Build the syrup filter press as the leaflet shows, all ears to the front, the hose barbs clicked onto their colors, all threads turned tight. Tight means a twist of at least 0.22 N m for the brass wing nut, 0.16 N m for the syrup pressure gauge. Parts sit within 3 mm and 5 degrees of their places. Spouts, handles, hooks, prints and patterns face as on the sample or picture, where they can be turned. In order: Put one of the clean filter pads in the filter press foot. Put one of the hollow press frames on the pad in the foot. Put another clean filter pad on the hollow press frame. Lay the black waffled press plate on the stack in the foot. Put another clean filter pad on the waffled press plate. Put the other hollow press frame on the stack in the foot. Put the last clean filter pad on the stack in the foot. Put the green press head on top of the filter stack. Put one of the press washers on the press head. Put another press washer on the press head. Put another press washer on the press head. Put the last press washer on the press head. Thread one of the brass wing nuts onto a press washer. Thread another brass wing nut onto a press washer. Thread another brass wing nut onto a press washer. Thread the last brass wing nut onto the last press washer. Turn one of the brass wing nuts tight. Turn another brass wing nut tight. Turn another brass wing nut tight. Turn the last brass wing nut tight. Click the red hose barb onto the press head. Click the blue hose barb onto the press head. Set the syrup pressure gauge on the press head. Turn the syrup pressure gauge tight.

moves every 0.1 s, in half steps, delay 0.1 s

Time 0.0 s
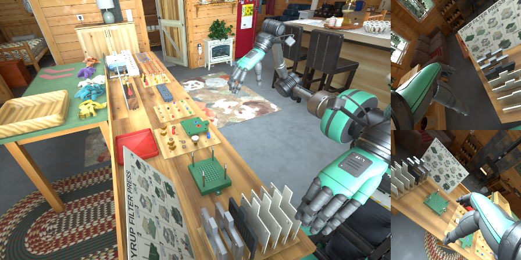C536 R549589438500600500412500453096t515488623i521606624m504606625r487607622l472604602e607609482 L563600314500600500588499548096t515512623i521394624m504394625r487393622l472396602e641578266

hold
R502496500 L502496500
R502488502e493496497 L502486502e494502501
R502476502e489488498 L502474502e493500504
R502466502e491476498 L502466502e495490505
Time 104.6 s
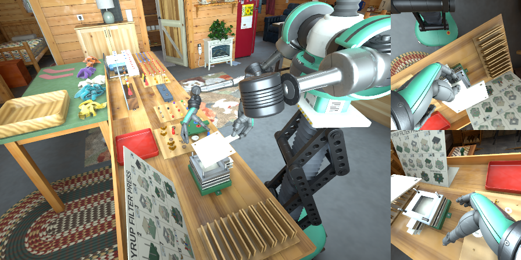C536 R498655450547568443413526459096t515488623i521606624m504606625r487607622l472604602e576605510 L534632413426536443461408493000t517456620i523443624m507444623r490457556l478458551e539564370

L497586533486502540500t504465476e521572587
L498570521488500531500e526566562
L500552510493500522500e526554535
L500528502496502511500e515530513
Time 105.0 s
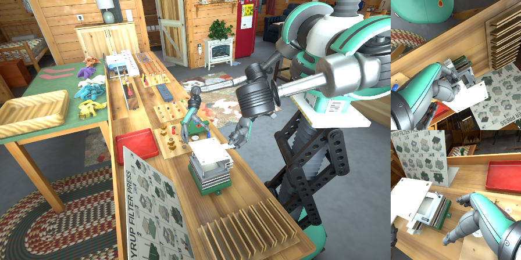C536 R498655450547568443413526459096t515488623i521606624m504606625r487607622l472604602e576605510 L533646419420510441485401503000t517456620i523443624m507444623r490457556l478458551e543575383

hold
hold
hold
hold
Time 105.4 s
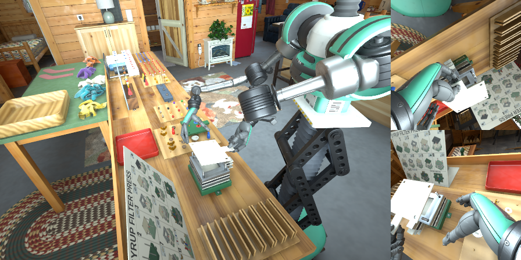C536 R498655450547568443413526459096t515488623i521606624m504606625r487607622l472604602e576605510 L532650419419505442491401504000t517456620i523443624m507444623r490457556l478458551e545579385

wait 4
L502502500
hold
hold
hold
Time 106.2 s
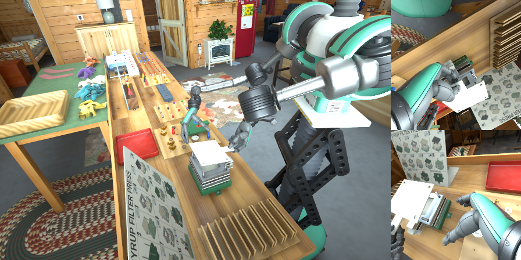C536 R498655450547568443413526459096t515488623i521606624m504606625r487607622l472604602e576605510 L533650419419505442490401504000t517456620i523443624m507444623r490457556l478458551e545579385

L500500498503498493500
L498500498508498488500
L496500501509498486500
L496500501507498486500
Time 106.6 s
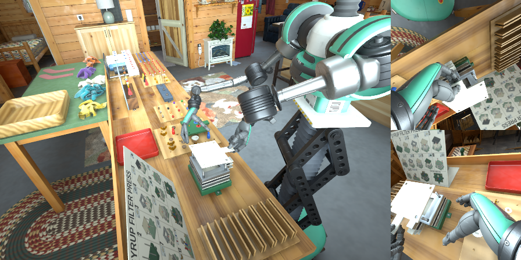C536 R498655450547568443413526459096t515488623i521606624m504606625r487607622l472604602e576605510 L532650419420514441483401500000t517456620i523443624m507444623r490457556l478458551e544578382

L498504500506498489500
L498508500506500490500
L500508500
Lt504465477m498519488
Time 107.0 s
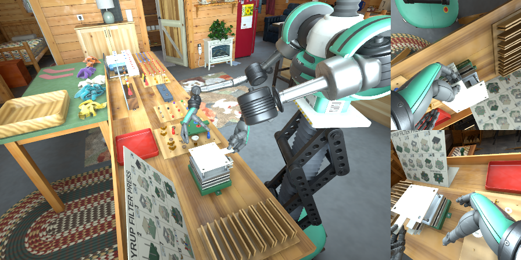C536 R498655450547568443413526459096t515488623i521606624m504606625r487607622l472604602e576605510 L532652419422522442476403496000t517456620i523443624m507444623r490457556l478458551e543578379

L500500500
hold
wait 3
L500504500
L500508500
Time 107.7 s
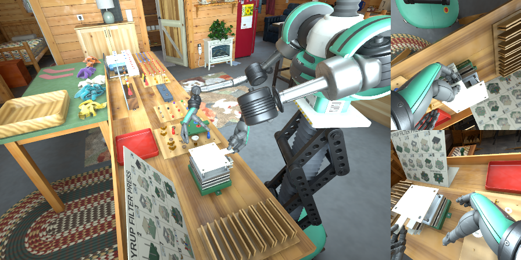C536 R498655450547568443413526459096t515488623i521606624m504606625r487607622l472604602e576605510 L532652419422522442476403496000t517456621i523443624m506444623r490457556l478458551e544578379

L500510502500500498500
L500510502
L500514500502500498500
L500518498t503466477i495523487
